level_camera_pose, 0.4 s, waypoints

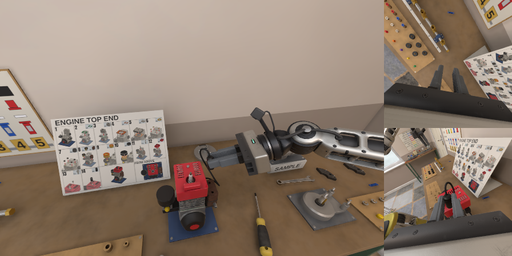R 54 278 270, -93 37 4, 9 11 99, 18. L -565 227 202, -22 96 20, 60 -3 80, 24. Base. Camera 543, 0 55 83, 100 0 0
R514570317407537504509511599018 L359557301478596520560497580024 B500500500

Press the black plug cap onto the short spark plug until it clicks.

R501569314405529507507499600010
